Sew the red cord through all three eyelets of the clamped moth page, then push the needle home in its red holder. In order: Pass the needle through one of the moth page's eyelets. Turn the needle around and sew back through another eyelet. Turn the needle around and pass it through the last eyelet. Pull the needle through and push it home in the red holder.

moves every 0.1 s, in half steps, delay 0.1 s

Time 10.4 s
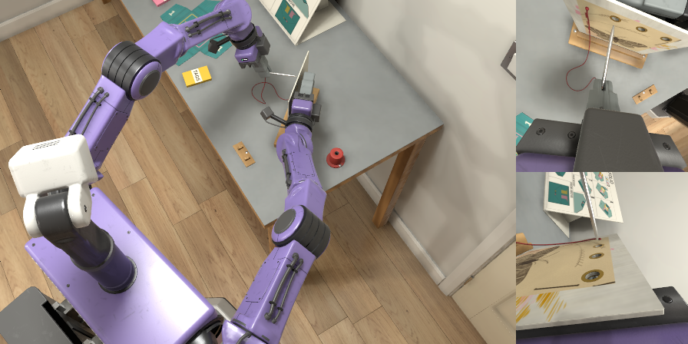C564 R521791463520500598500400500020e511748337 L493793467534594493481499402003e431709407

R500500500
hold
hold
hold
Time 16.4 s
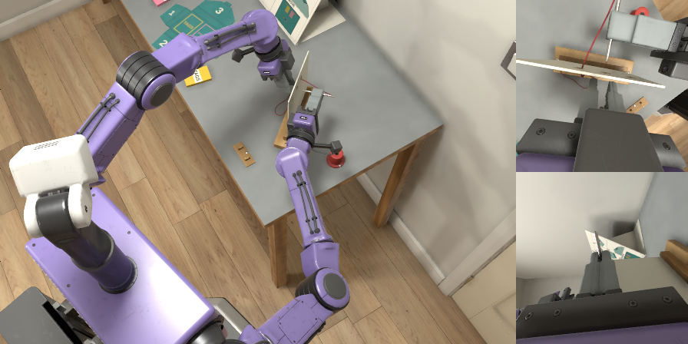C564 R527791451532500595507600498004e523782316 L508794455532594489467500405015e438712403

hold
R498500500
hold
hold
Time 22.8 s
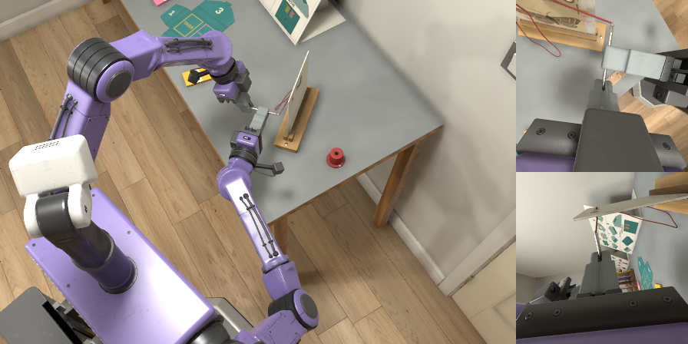C564 R491791438533500594500600500004e508800310 L482794440532594489468500405015e424690393

R500498500
R500498500496500487500 L498500500
R500498500486500457500 L498498500
R500500500472500422500 L496496501
R500500500461500389500e539462517 L493492503500500498503
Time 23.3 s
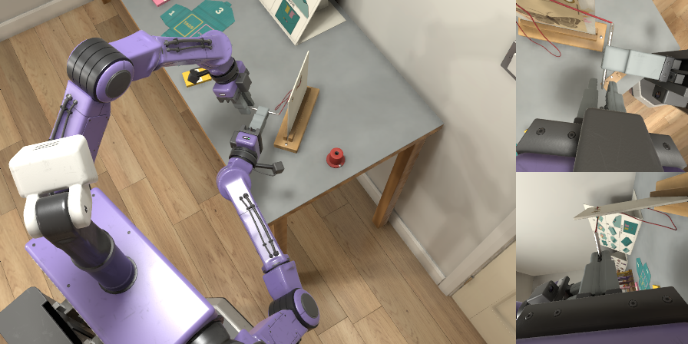C564 R491791438533500594507600498004e509799310 L481794440532594489468500405016e424690393

R500500500454500374500 L489488504
R500500500452500365500 L487484504
R500498500450500363500e540446524 L485482503
R500498500450498361500 L485482503
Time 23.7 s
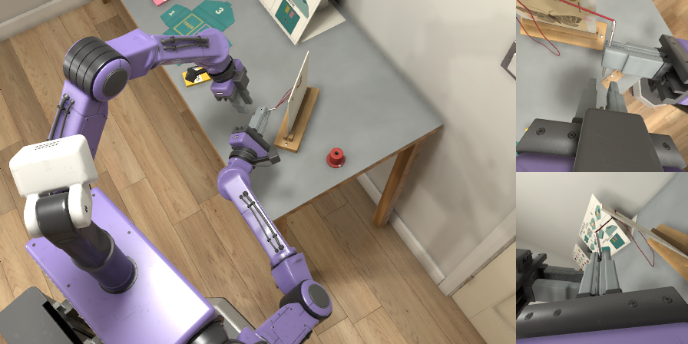C564 R491791438533500594566572477004e515792313 L480792440533594489468500405019e422689393

R500500500450498361500 L489484504
R500500500450498361500 L496484501
R500500500450500361500e526436527 L504488499
R500500500450500361500 L511492496
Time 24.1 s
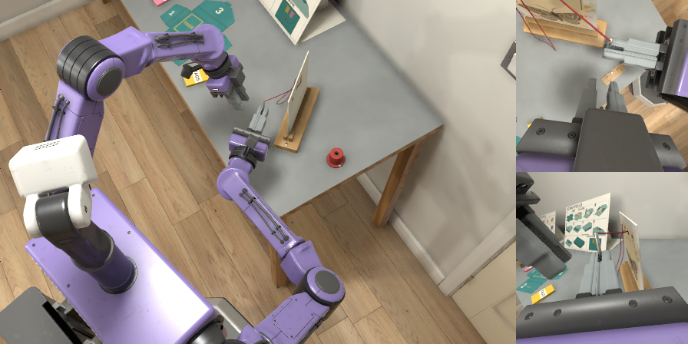C564 R491791438532500595595497468004e522782317 L478789441533594489468501405019e420688393

R500500500450500361500 L515498495
R500498500450500361500 L513500494
R500498500452500365500e504428531 L511504496
R500498500456500374500 L511508496
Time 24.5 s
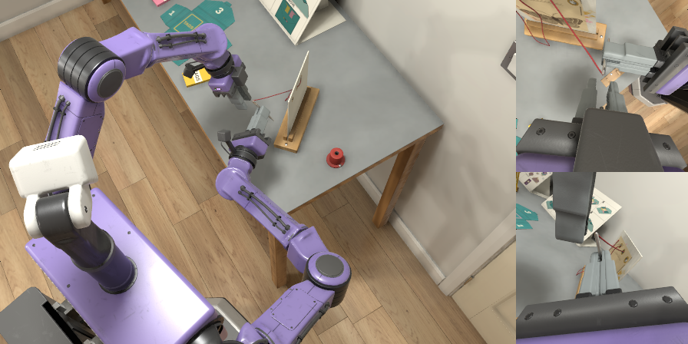C564 R491791438533500595562424479004e525771322 L480788440533594489468500405019e421688392

R500500500462500395500 L509514498
R500500500476500432500 L509520498
R500500500 L507524497
L504524499
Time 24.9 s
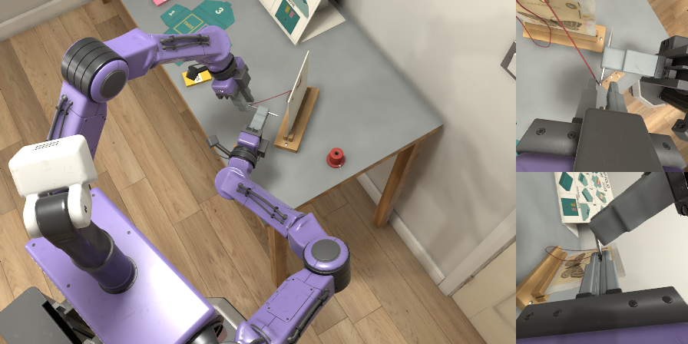C564 R491791438533500595504400498004e524761326 L482790440533594489467500405019e422689392

L500520498
L500512500
hold
hold
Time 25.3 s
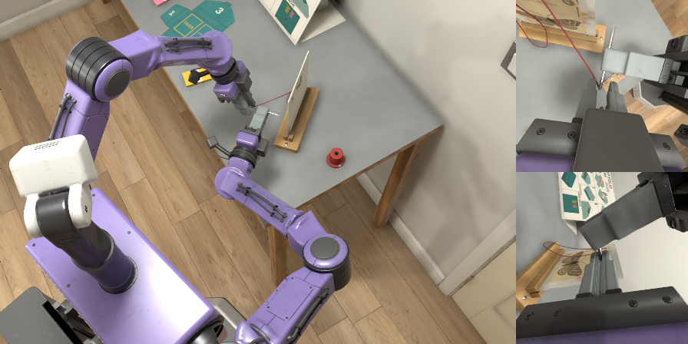C564 R491791438533500594500400500004e524760327 L482794440533594489467500405019e423690394

hold
L500500500500502500481
hold
hold
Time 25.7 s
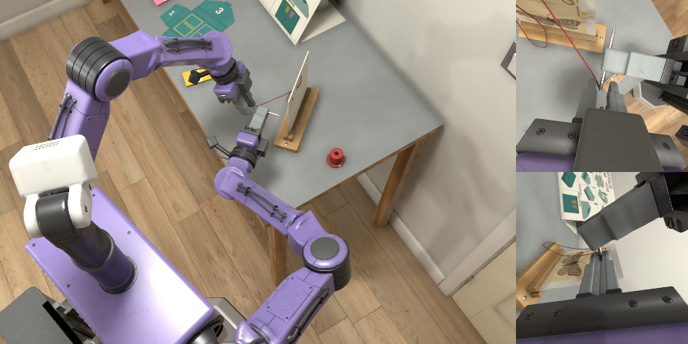C564 R491791438533500594500400500004e524760327 L482794440533594489467500405019e423690394

L498500498
R500500500500500500512
hold
hold
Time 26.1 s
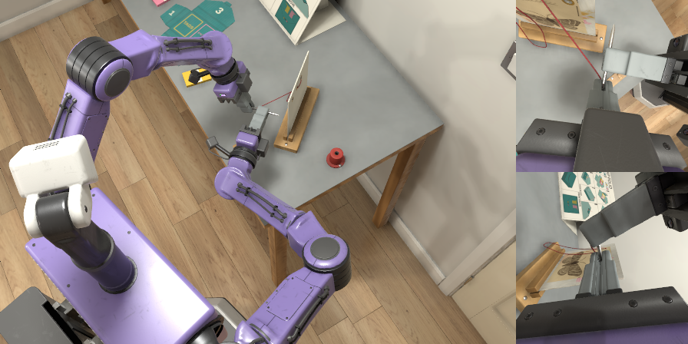C564 R491791438533500595500400500016e524760327 L482794440533594489467500406003e423690394

hold
R504500499 L502500502500498500500
R513500494 L506500511500494500500
R533498486 L512500523500486500500e518510501
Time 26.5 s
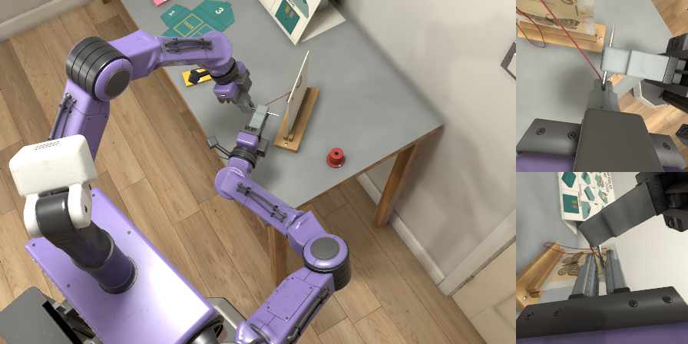C564 R491791438533500595500400500016e524760327 L482794440533594489467500406003e423690394

R558498474 L521498539500478500500e526518503
R581498466 L526498547500474500500
R597500461 L525498543500476500500
R595500473e549492446 L519500532500482500500
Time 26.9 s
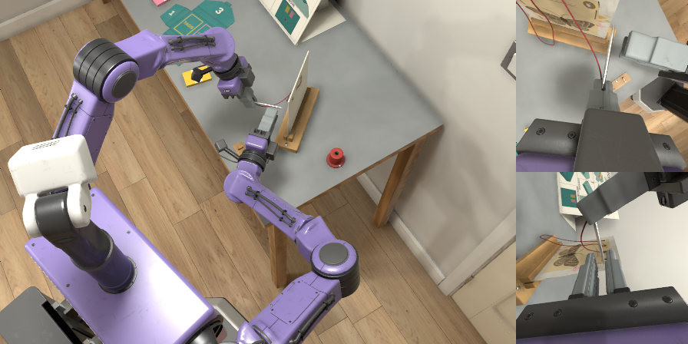C564 R501791434533500595500400500016e532758320 L485794446534594492478500402003e427694395

R576500506e524500472 L511500518
R552498540
R532500567
R519500573 L498500502
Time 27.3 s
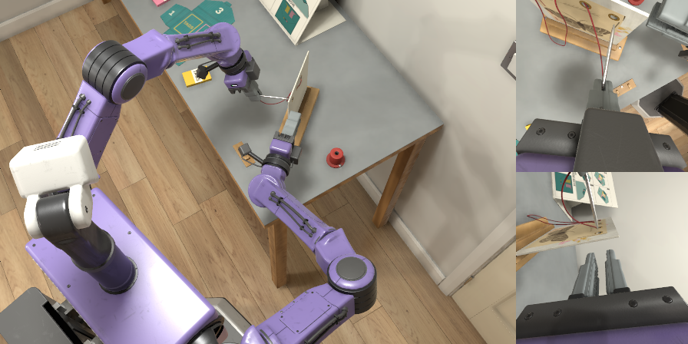C564 R512791434533500595500400500016e535758316 L487794449534594494484500401003e428695396

R513500563
R506500546
hold
R500500510
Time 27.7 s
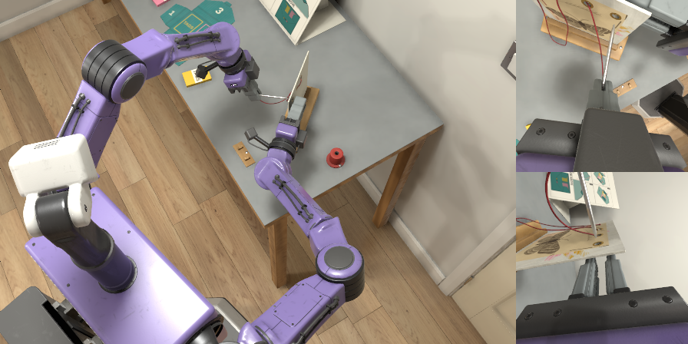C564 R515791445533500594500400500016e530759322 L487794449534594494484500401003e428695396

hold
hold
hold
R498500502 L508500499
R496498501 L514500499
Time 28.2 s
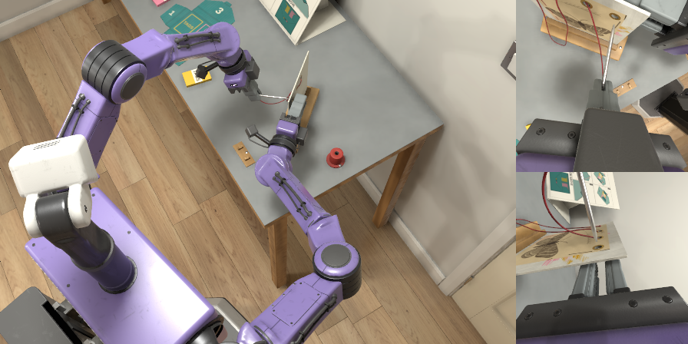C564 R515791446533500595500400500016e529759322 L487794449534594494484500401003e428695396

L525500496
L529500495500498500500
R498500500 L542500492
L555498490
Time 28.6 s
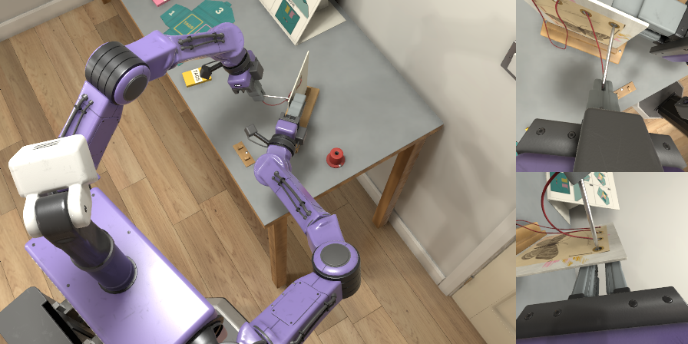C564 R515791446533500595500400500016e529759323 L490794449534594494484500401003e430696396

L565500488
R500500500 L567500488
L556500492
L542498494
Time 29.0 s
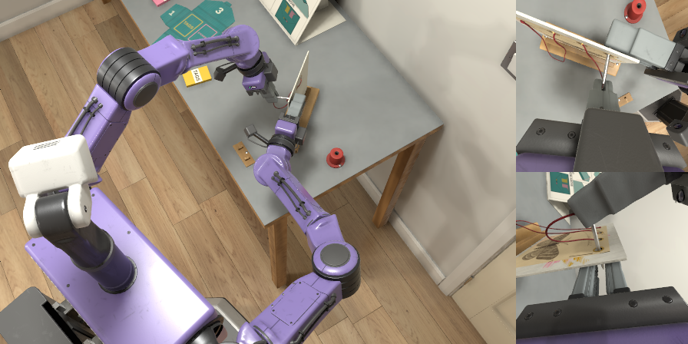C564 R515791446533500595500400500016e529759323 L500794447534594495485500401003e435699395

L523498496
hold
hold
hold
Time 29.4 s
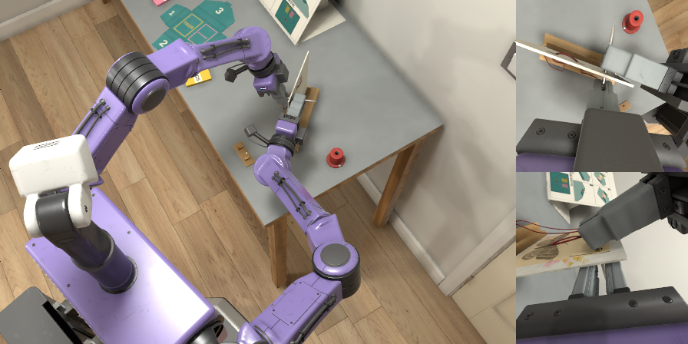C564 R515791446533500595500400500016e529759323 L505794446534594495485500401003e437702394

R500500500500500500484
hold
hold
hold
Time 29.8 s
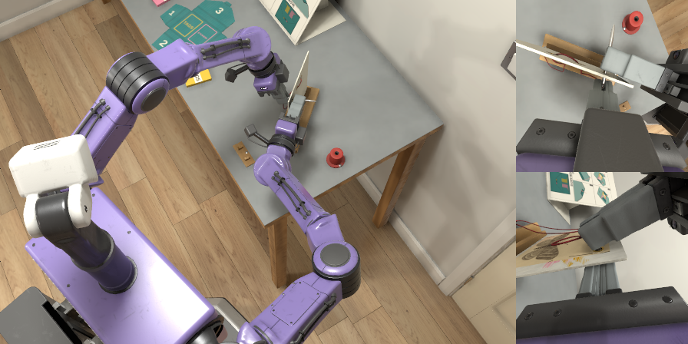C564 R515791446533500595500400500004e529759323 L505794446534594495485500401003e437702394

L500500500500500500512
hold
hold
hold
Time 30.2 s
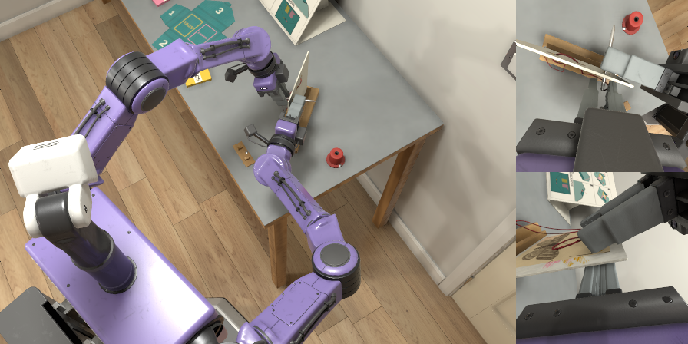C564 R515791446533500595500400500004e529759323 L505794446534594495485500401015e437702394

R506498499
R521498496
R540500491 L496494499
R559500487 L491482502
R571502470501500504500 L483466505
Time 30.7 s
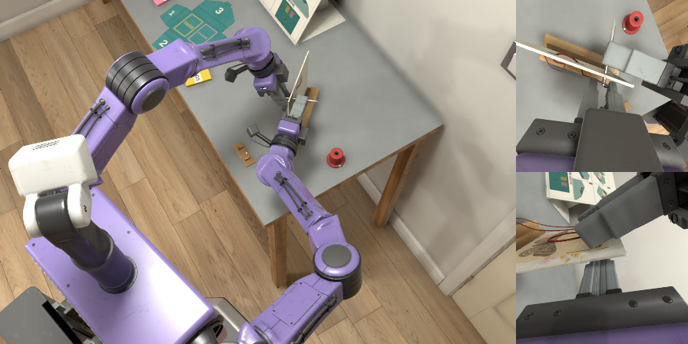C564 R517791446533500595500400500004e530759322 L505794446534594495485500401015e437702394

R571502446504502513500e550500438 L474450509
R568506419506502521500e560504418 L460444519500500500525
R566508396509504530500e565506400 L446444529e468470498
R566508384510504534500e561506389 L434452541
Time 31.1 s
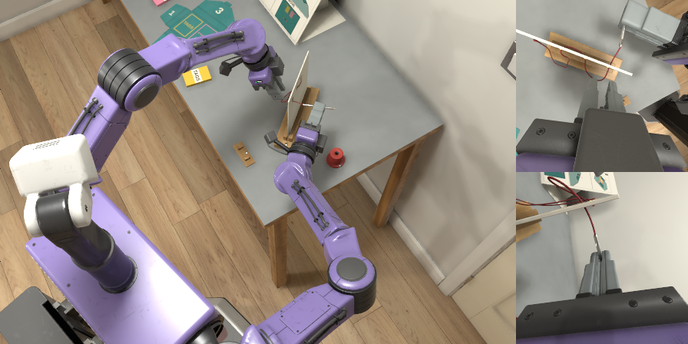C564 R530792437533501594508400499004e539759310 L500786448535594495485500401036e432696394

R567508378510504534500 L424464549
R568510376510504534500 L428472550
R568510376510502534500 L442480540
R568510376510502536500 L463488526
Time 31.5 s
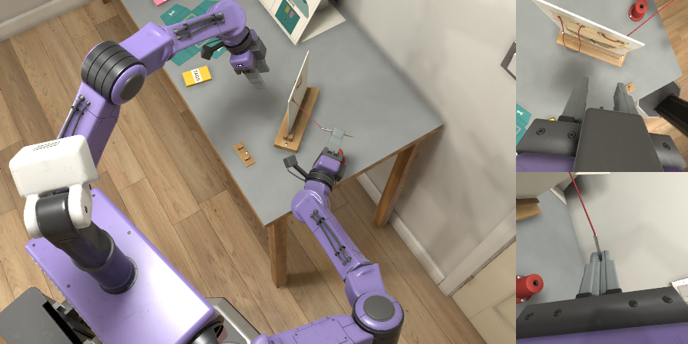C564 R541794417535503594527404493004e548759290 L489780456535594495485500401040e426693396

R568510376510502536500 L481494513
R568510374510504536500
R568512376510504534500
R568510376510504536500e488496368
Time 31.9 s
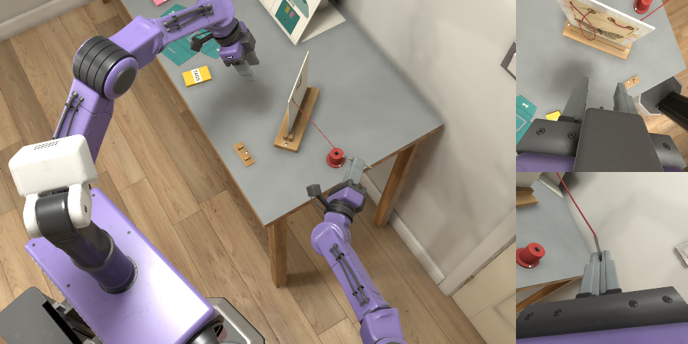C564 R550795399535505593543411489004e550758273 L485779458535594495484500401040e424693397

R566510376510504536500
R566510376510504536500
R566510376510502534500
R565510382510502532500
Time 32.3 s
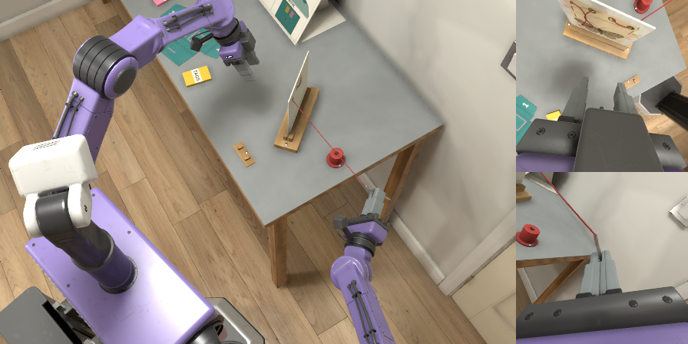C564 R563797377536508593562424482004e546755247 L485779458534594495485500401040e424693397

R560510393509502530500
R554508408506502523500
R545508423
R538506438
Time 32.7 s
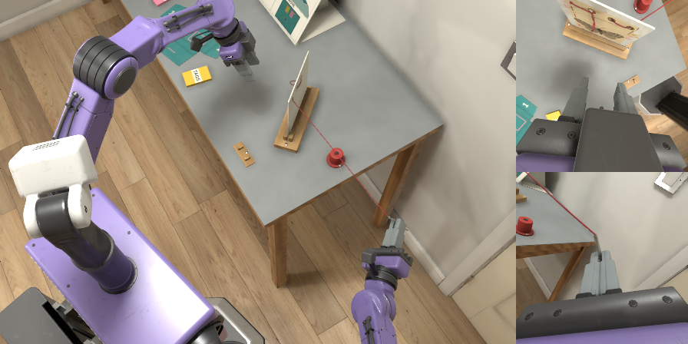C564 R571798361536509593572434479004e542753237 L485779458534594495485500401040e424693397

R531504451
R523502466
hold
R505500493
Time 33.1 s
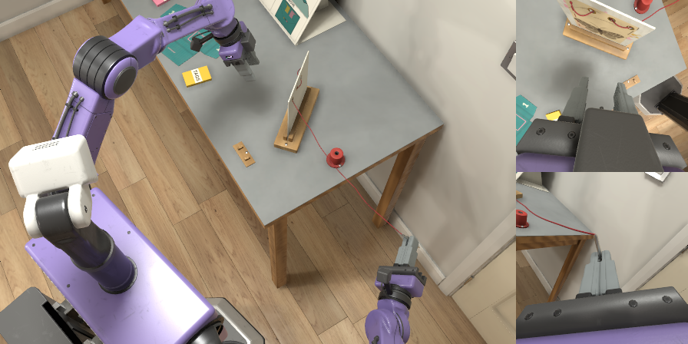C564 R577799352536510593574436478004e538751231 L485779458534594495485500401040e424693397

hold
hold
hold
hold
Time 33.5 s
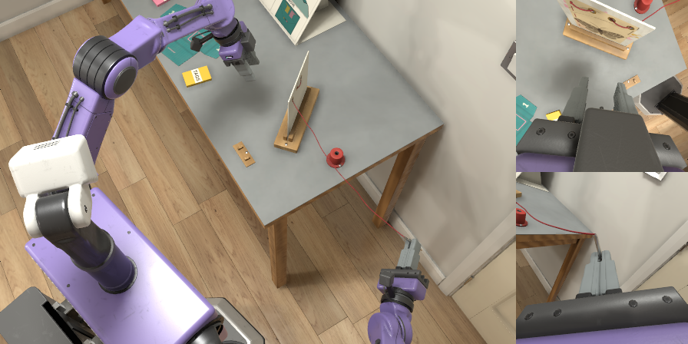C564 R578799351536510593574436478004e538751230 L485779458534594495485500401040e424693397

hold
hold
hold
hold
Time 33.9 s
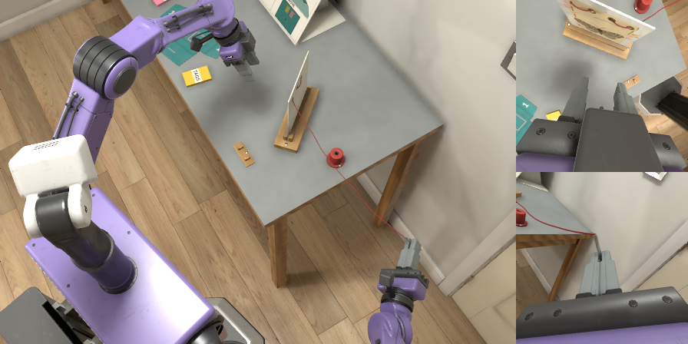C564 R578799351536510593574436478004e538751230 L485779458534594495485500401040e425693397

hold
hold
hold
hold
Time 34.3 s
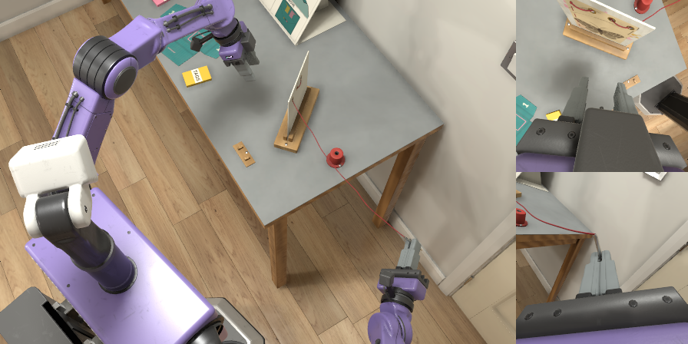C564 R578799351536510593574436478004e538751230 L485779458534594495485500401040e425693397

hold
hold
hold
hold
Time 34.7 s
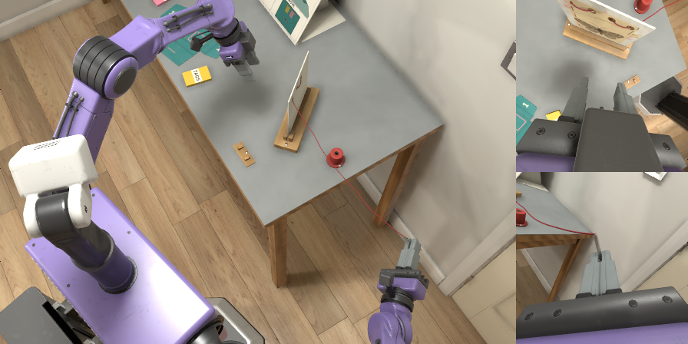C564 R578799351536510593574436478004e538751230 L485779458534594495485500401040e425693397

hold
R494502513502500502500
R487502528503502507500
R471506558503502515500
R458508584506502523500 L500500500
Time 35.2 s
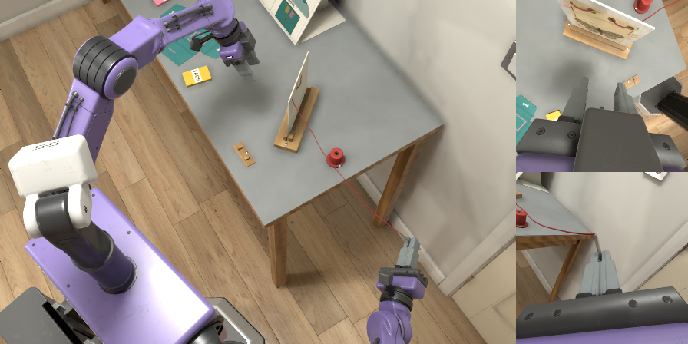C564 R577799352536510593575437478004e539751231 L485779458534594495485500401040e425693397

R448512606507502530500
R441512619506502532500e540530593
R439512623506504532500e536534602
R437512623506504532500
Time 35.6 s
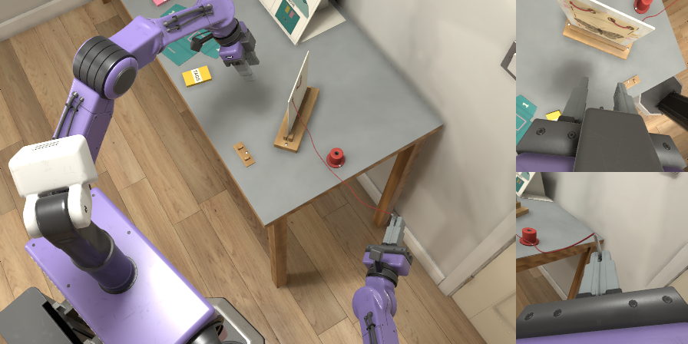C564 R570801368535511593583449475004e545754243 L485779458534594495485500401040e425693397

R437514623508504534500
R437514623508502534500
R436512625508502534500
R436512625508502532500
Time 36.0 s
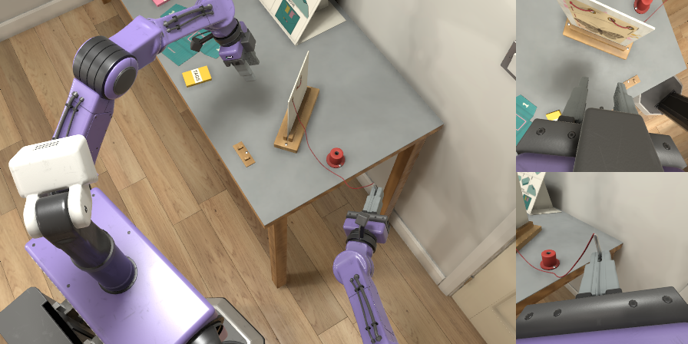C564 R560803388535514593590467471004e549760261 L485779458534594495485500401040e425693397

R438510625508504532500
R439512623508504532500
R442512617508504532500
R446514606507502530500
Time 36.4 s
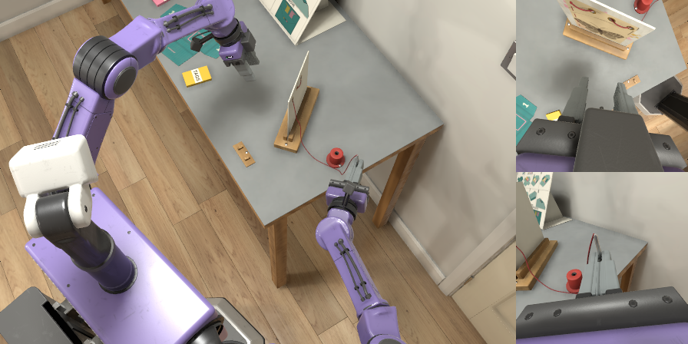C564 R550805408533516593594485469004e548764281 L485779458534594495485500401040e425693397

R458524582506502521500
R471534556504502513500
R484540532
R493538517
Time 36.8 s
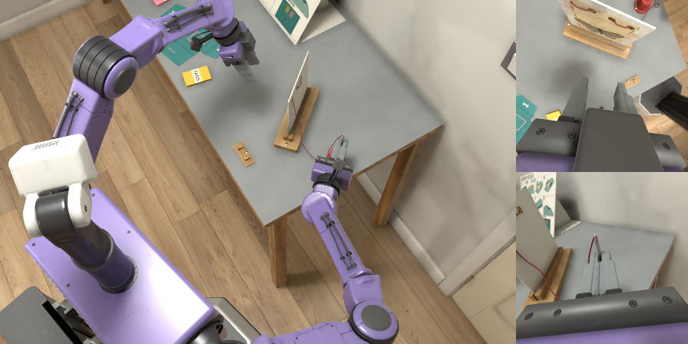C564 R542809424532517593595499467004e543769296 L485779458534594495485500401040e425693397

R497524508
hold
R500504500
hold
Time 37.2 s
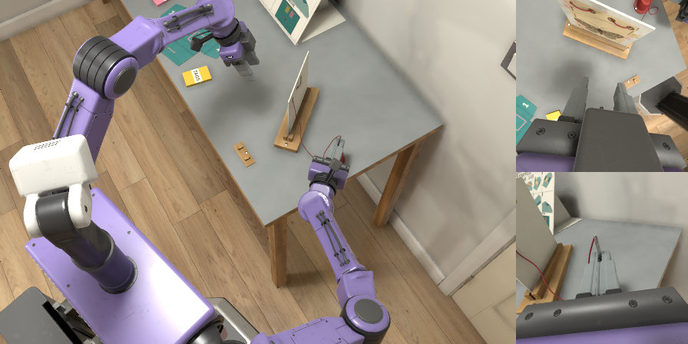C564 R541813426533517593594500467004e541772299 L485779458534594495485500401040e425693397

hold
hold
hold
R500506500
R500514500
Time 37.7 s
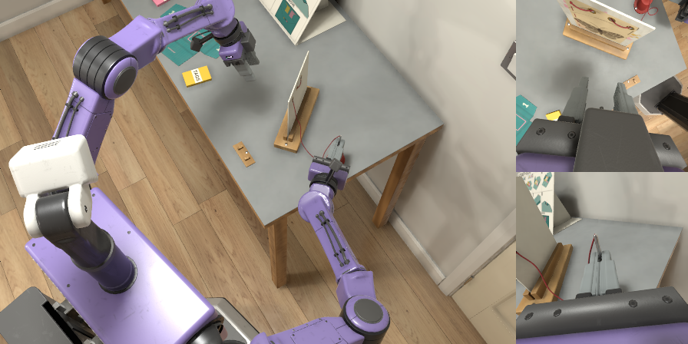C564 R541814426533517593594500467004e541772299 L485779458534594495485500401040e424693397

R500522500500498502500
R498526498
R500532498
R500536498500500500500
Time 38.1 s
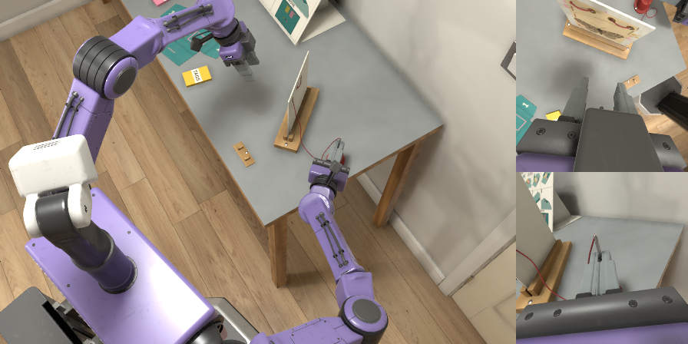C564 R541817426532518593595500468004e540773299 L485779458534594495485500401040e424693397

R500532500
R502528500
R502522500e492516501
R502516500e492516499
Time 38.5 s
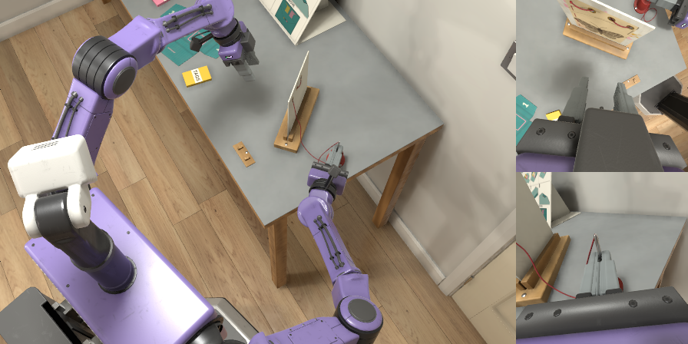C564 R540822426532517593595500468004e538777300 L485779458534594495485500401040e424693397

R502512500
hold
hold
hold
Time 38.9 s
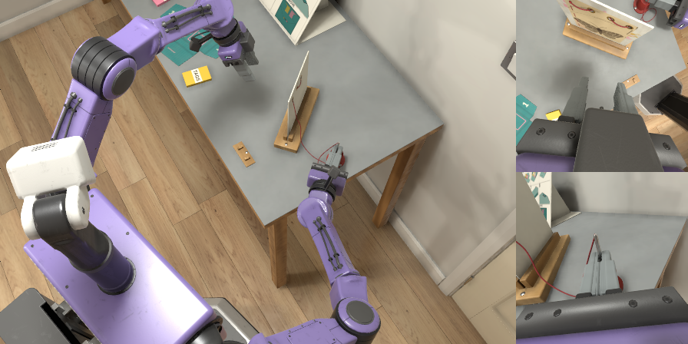C564 R540822426532517593595500468004e537778299 L485779458535594495485500401040e424693397

R504508501
R504506501498500500522
hold
hold
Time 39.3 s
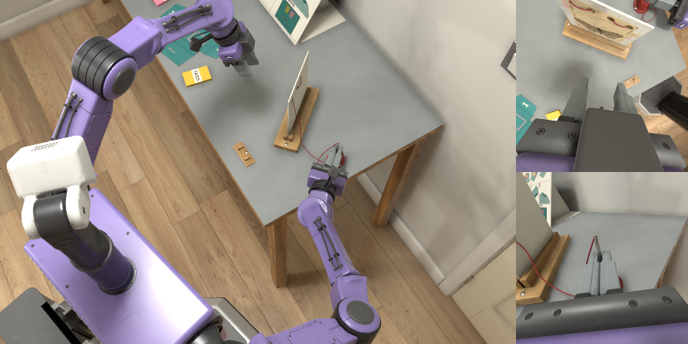C564 R540823426532517593595500468026e537778299 L485779458534594495485500401040e424693397

hold
R502500498
R498498489
R494494477500502502514
R485486459
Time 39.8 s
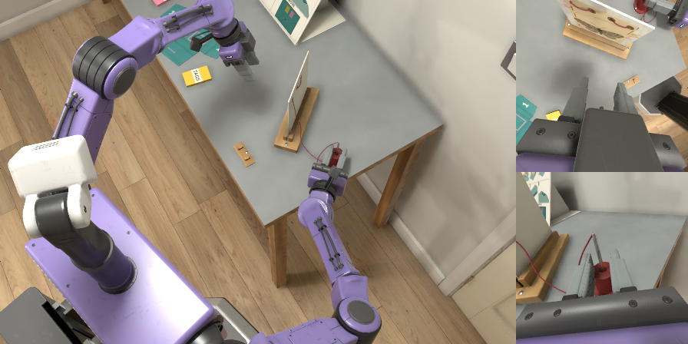C564 R541823425532517593595500468026e538778299 L485779458534594495485500401040e424693397

R480474445
R477454437
R477436437
R479422439
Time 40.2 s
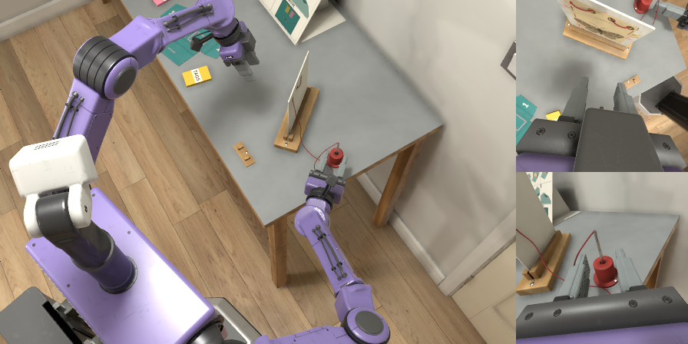C564 R538820418532518593594500467040e541776292 L485779458534594495485500401040e424693397

R480418445
R484430454
R488448467
R493470480
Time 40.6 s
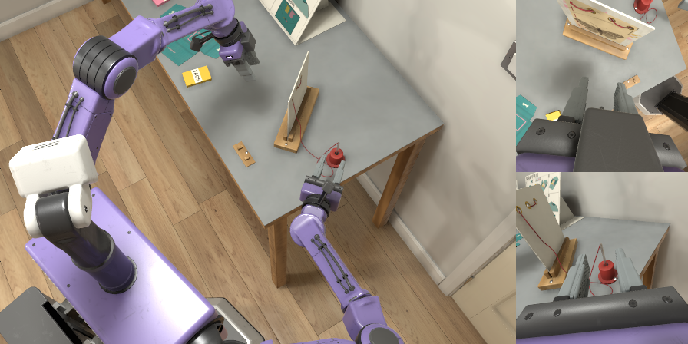C564 R535807408532518593594501467040e547769284 L485779458534594495485500401040e424693397

hold
hold
hold
hold
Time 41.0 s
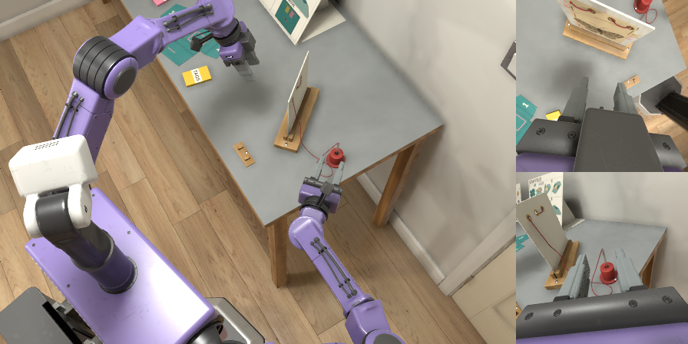C564 R534804406532518593594501467040e548766281 L485779458534594495485500401040e424693397

hold
hold
hold
hold
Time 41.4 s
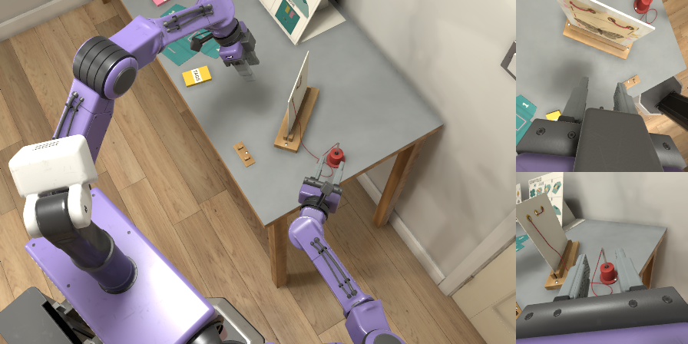C564 R534804406532518593594501467040e548766281 L485779458534594495485500401040e424693397

hold
hold
hold
hold
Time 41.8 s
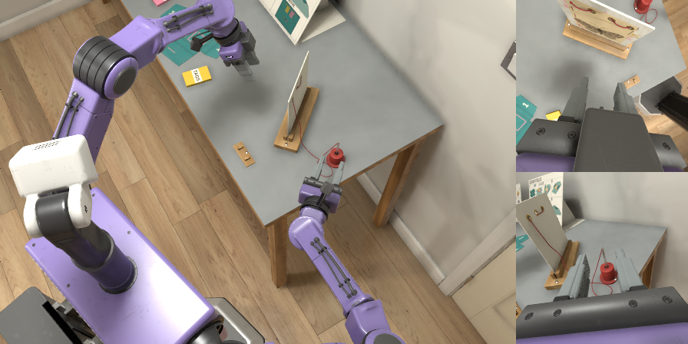C564 R534804406532518593594501467040e548766281 L485779458534594495485500401040e424693397

done
